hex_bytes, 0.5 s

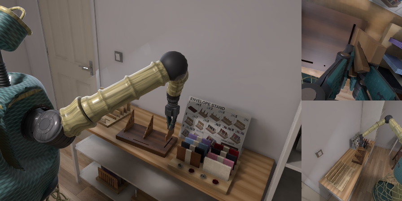R 155 807 1227, 1 100 -4, 87 -3 -49, 6. Base. Camera 1744, 1 45 89, 100 -3 0

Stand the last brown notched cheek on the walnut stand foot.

8037F7904800800800FFF800800800
